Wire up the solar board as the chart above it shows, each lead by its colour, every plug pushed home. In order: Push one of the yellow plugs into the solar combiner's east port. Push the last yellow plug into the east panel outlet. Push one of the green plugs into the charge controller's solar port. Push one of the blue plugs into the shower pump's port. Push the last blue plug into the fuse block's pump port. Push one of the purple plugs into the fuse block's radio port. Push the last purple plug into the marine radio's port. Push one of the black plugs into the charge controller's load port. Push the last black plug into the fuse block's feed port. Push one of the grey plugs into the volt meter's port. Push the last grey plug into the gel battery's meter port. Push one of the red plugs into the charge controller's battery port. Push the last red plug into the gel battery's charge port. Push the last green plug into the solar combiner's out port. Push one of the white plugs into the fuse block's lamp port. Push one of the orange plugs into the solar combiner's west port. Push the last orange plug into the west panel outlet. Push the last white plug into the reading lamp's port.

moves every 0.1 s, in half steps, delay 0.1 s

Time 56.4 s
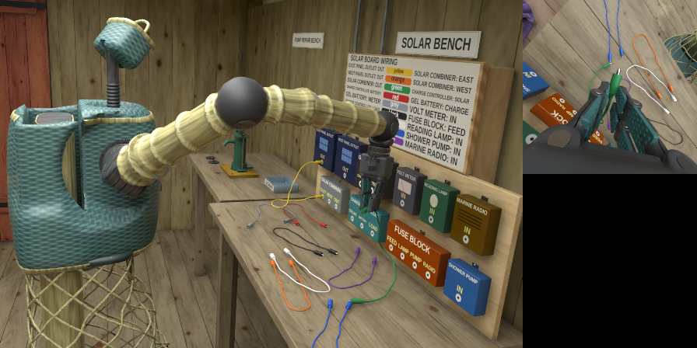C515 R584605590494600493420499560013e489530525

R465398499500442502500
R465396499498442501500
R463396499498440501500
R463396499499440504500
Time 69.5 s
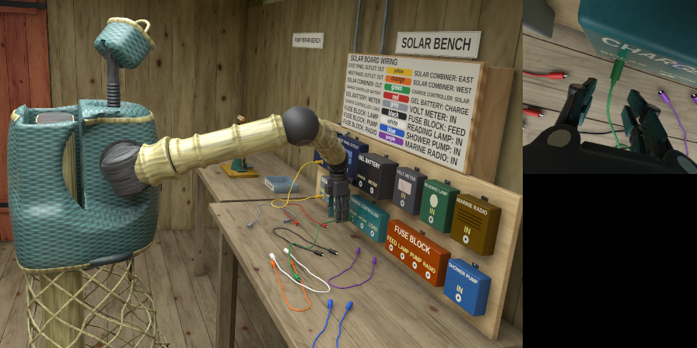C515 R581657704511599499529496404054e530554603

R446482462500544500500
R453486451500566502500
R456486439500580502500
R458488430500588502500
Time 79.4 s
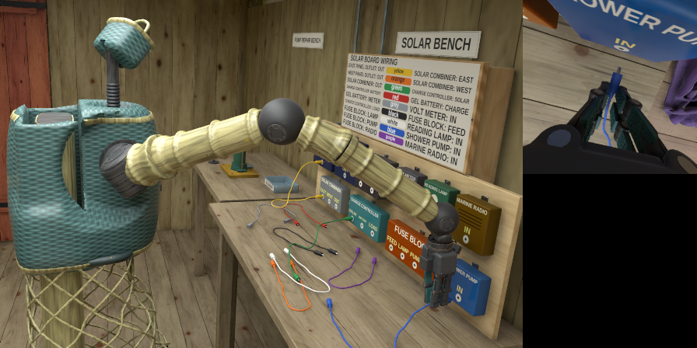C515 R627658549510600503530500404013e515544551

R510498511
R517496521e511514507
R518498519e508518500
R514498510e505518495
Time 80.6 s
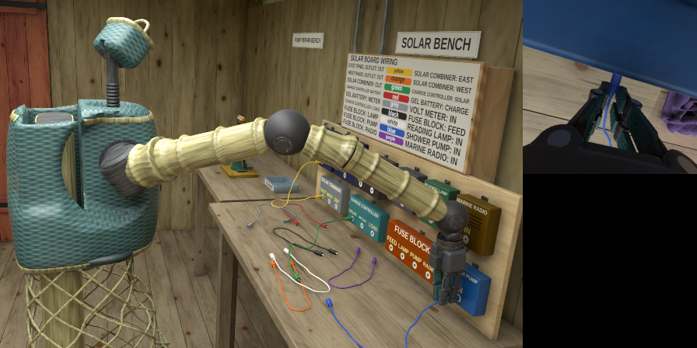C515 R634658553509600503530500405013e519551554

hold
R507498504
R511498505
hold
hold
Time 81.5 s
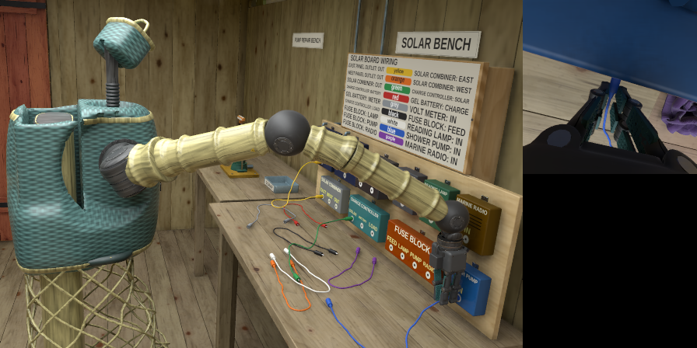C515 R634658553509600502530500405013e519551554

R498498501
R498498500
hold
R496498499
hold
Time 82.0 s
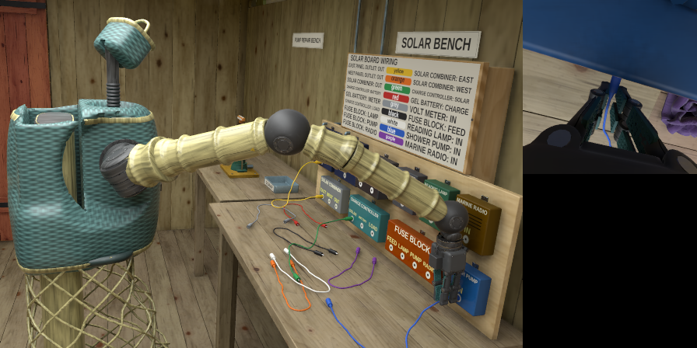C515 R634658553510599503530500405013e519551553

R496498499500502500540
hold
hold
R500498502
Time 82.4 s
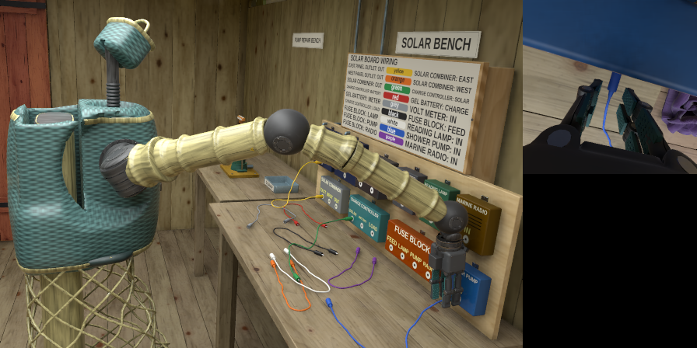C515 R634658553510599503529500404050e518550553

R495496503
R466488496
R433480487500496500500
R413474484500482500500
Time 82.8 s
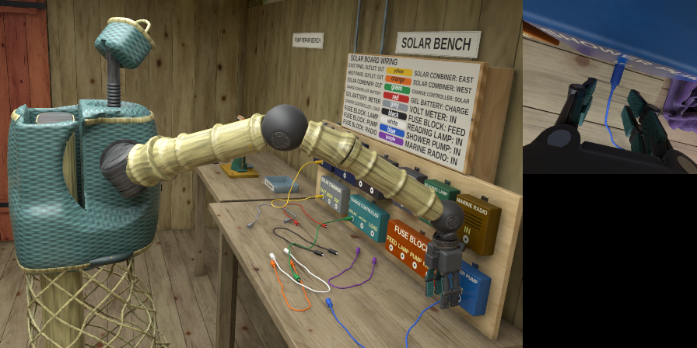C515 R627657551510599503530500405053e513544548

R406474487500468500500
R401482493500454502500e430450435
R395486500500444502500
R392490510500442502500
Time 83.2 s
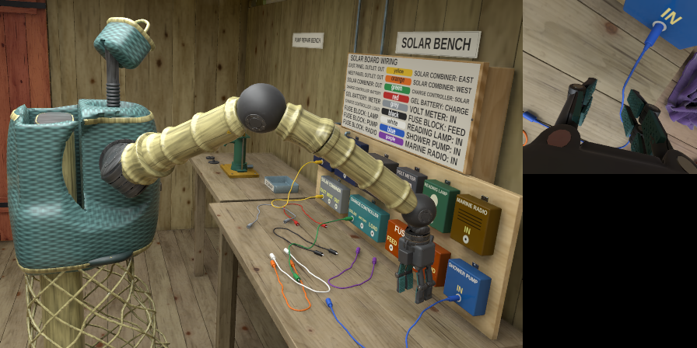C515 R605653550509599506559499419053e498532533

R392494518500440502500
R396502527499438504500
R399510534499438504500
R399516539500440502500
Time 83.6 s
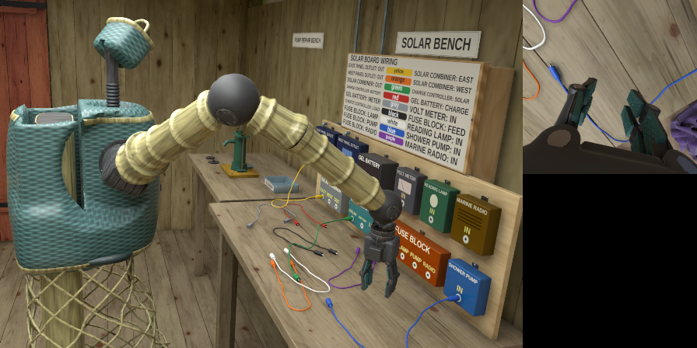C515 R582653555505600509589500455053e483529520

R402522537500442502500
R410534537500442502500
R425544535500446502500
R451548523500458502500
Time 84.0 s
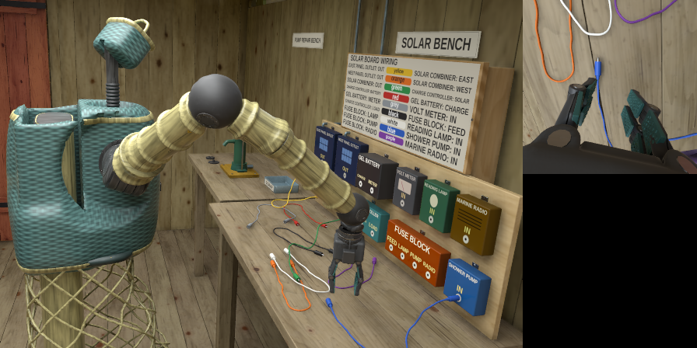C515 R562660563501600509600500496053e477531513

R474544512500472502500
R490526506500486502500
R498508501
hold
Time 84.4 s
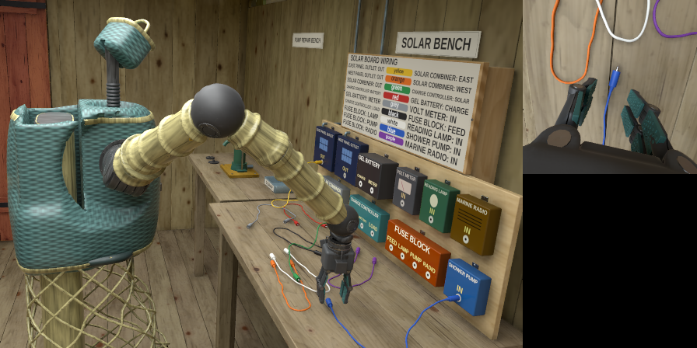C515 R559667564498600509600501509053e478534512

hold
hold
hold
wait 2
R499516504500500498469
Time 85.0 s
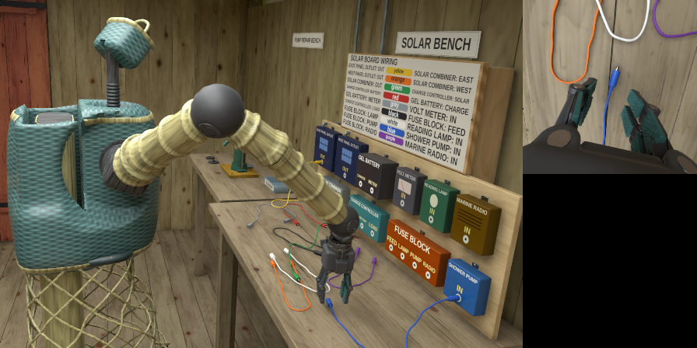C515 R559667564498600509600501509053e478534512

R500532506
R501536504500502500500
R501530502
R498520501500500500500
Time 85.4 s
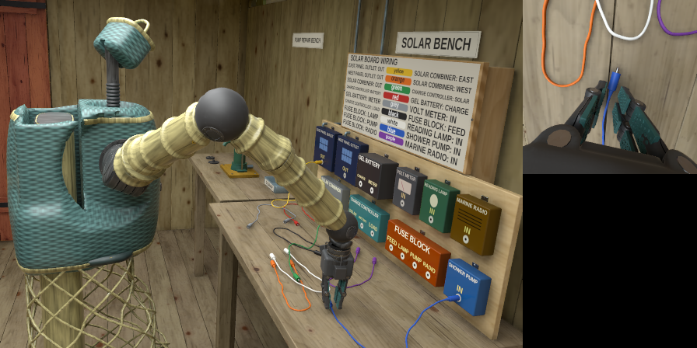C515 R559672565499600509600500509023e481536513

R498510501
R498504501
hold
hold
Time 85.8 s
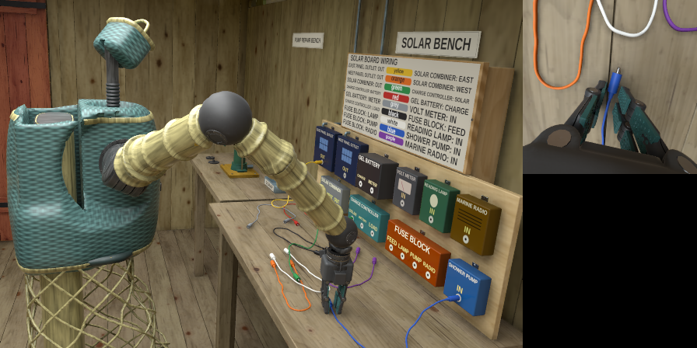C515 R559675565499600509600500509022e483538513

R500502502500500500490
R500502502500500500490
R500502502500500500490
R500502500500500500493
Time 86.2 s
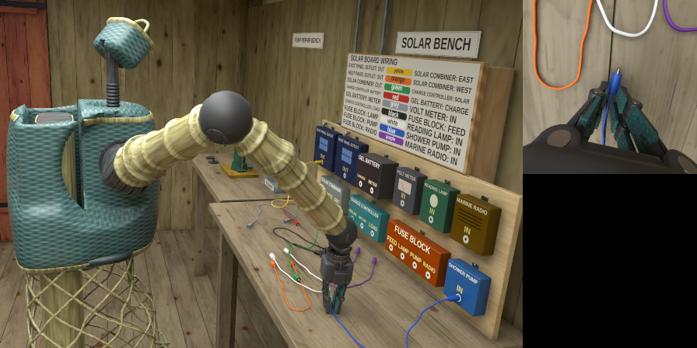C515 R559675565499600509600500509014e483538514

R500502500500500500493
R500502502500500500493
R500488502500502500500
R500466502500504500500
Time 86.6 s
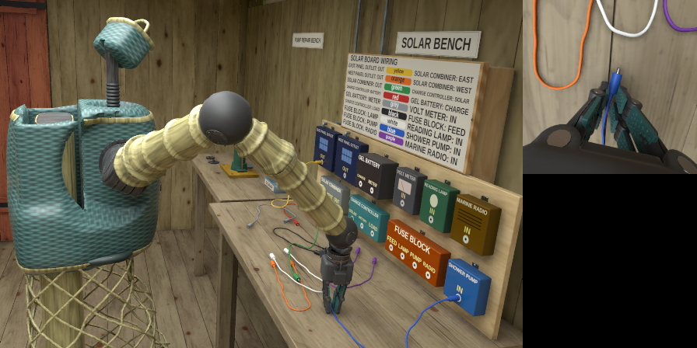C515 R559675565499600509600500508014e482537513

R503440505500514500500
R508420510500532500500
R519414521500546500500
R533418531500552500500
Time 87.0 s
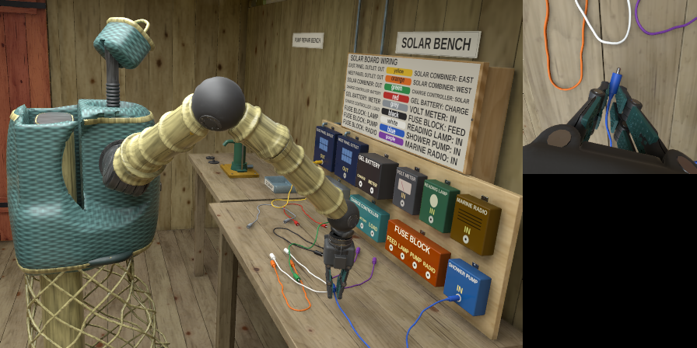C515 R561661566501600510600500491014e478530515

R547438543500552500500
R559462554502552500500
R568488558502552500500
R571504561500552500500
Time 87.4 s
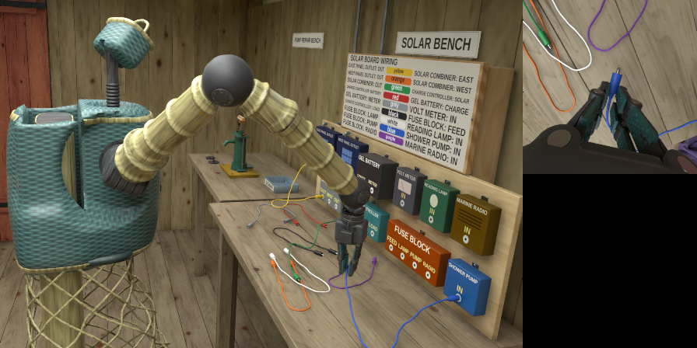C515 R572650576504600509588501452014e482519528

R573512562500552498500
R576516560500552498500
R574516552500550498500
R570516540500546498500e553506594
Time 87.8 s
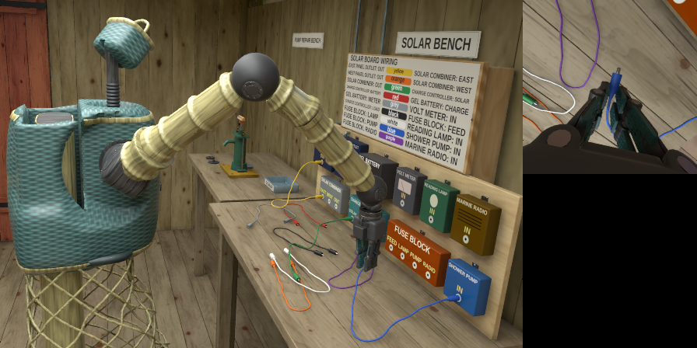C515 R589653590507600506562500421014e497518549

R569516536500544498500e550500620
R568516532499538498500e547502634
R565514529499532498500e542512620
R554510522e531522572
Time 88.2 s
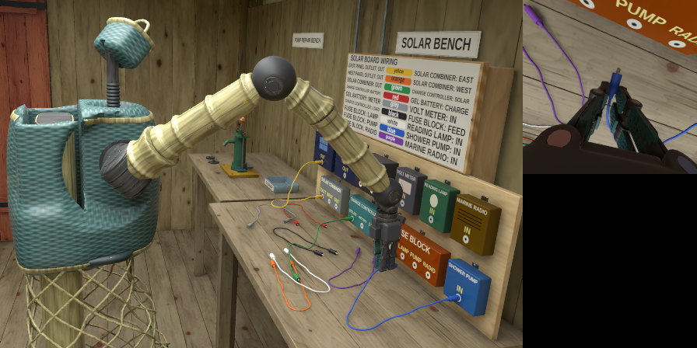C515 R604657597509600503534500406014e509519574

R540508512500504498500
R520504503
hold
hold
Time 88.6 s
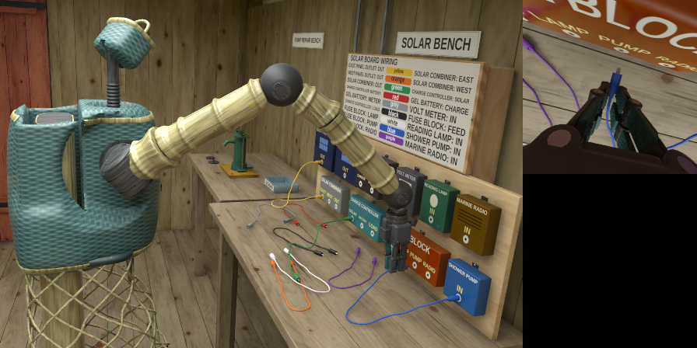C515 R612659600510599503530500404014e514524584

hold
hold
hold
R499500498
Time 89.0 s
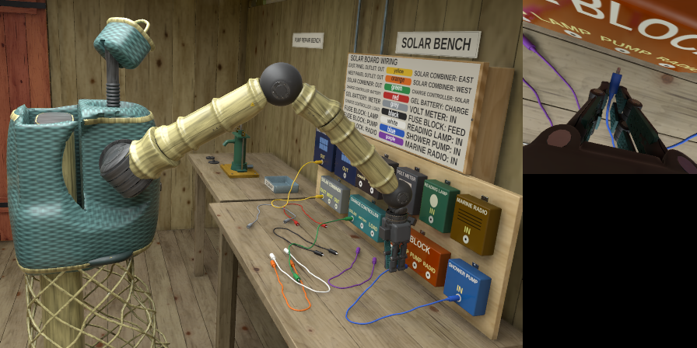C515 R612658600510599503530500405014e514524584

hold
hold
R500498502
hold
R501498504
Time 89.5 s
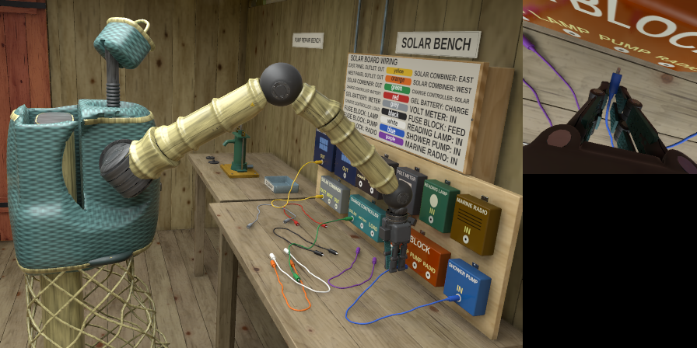C515 R612658600510599503530500405014e514524584

R510498511
R517498515
R519498513
R515498508
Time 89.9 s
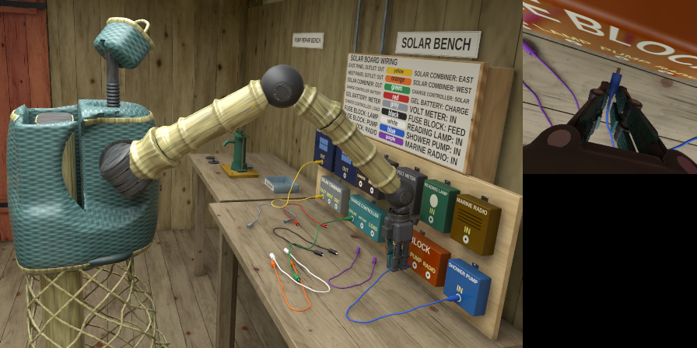C515 R614658602510599503530500405014e515525585

R512498503500498498500
R510500502
R509500504
R513498505
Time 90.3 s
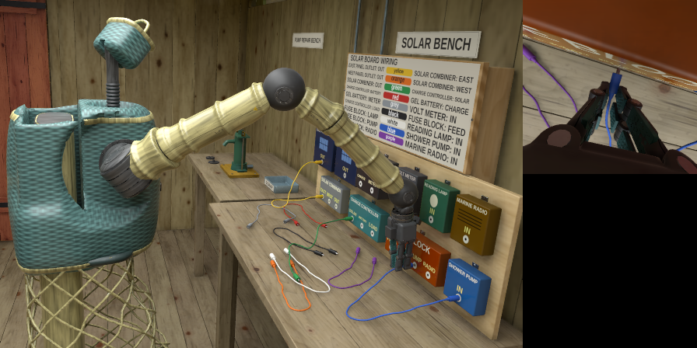C515 R617658603510599503531500405014e517527586

R515496506
R515498508
hold
R507498504
